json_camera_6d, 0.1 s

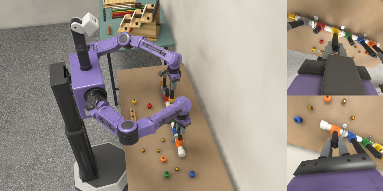R 207 197 1487, 4 72 69, -65 -51 57, 23. L 180 -57 1640, 4 72 69, 26 66 -70, 24. Base. Camera 2146, -4 -72 -69
{"right": {"position": [0.207, 0.197, 1.487], "rotation": [-0.762, 0.467, -0.448, -0.646, -0.509, 0.569], "gripper": 0.023}, "left": {"position": [0.180, -0.057, 1.640], "rotation": [0.966, -0.202, 0.160, 0.255, 0.664, -0.702], "gripper": 0.024}, "base": [0.000, 0.000, 0.000]}

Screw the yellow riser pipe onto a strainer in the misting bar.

{"right": {"position": [0.207, 0.198, 1.488], "rotation": [-0.785, 0.449, -0.427, -0.618, -0.526, 0.584], "gripper": 0.000}, "left": {"position": [0.181, -0.050, 1.646], "rotation": [0.966, -0.203, 0.160, 0.256, 0.664, -0.703], "gripper": 0.000}, "base": [0.000, 0.000, 0.001]}
